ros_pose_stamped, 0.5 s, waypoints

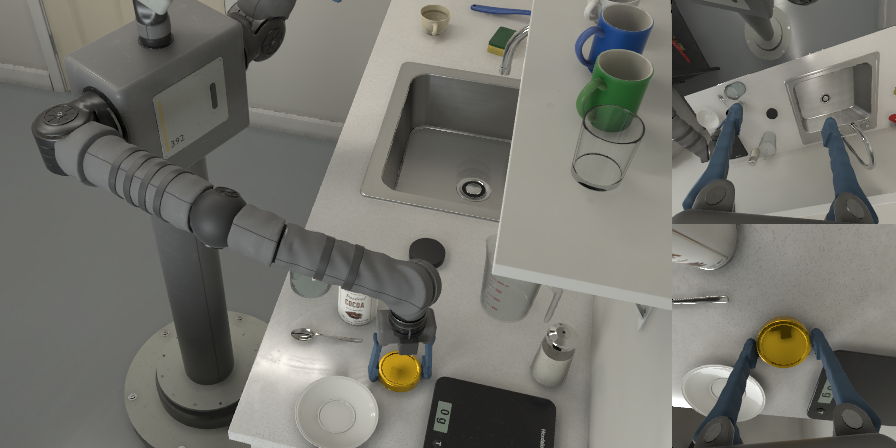R 705 -69 16, 0 0 -100, 71 70 0, 84. L 323 241 538, 0 0 -100, 0 100 0, 124. Camera 1121 -766 1276, -43 52 -73, 76 65 2
right_pose: {position: {x: 0.7052, y: -0.0686, z: 0.0158}, orientation: {x: -0.385, y: -0.923, z: -0.002, w: 0.001}}
right_gripper: {position: 0.0836}
left_pose: {position: {x: 0.3235, y: 0.2411, z: 0.5380}, orientation: {x: 0.000, y: 1.000, z: 0.000, w: 0.000}}
left_gripper: {position: 0.1240}

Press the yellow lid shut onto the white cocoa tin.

right_pose: {position: {x: 0.7051, y: -0.0684, z: 0.0444}, orientation: {x: -0.384, y: -0.923, z: -0.002, w: 0.001}}
right_gripper: {position: 0.0698}
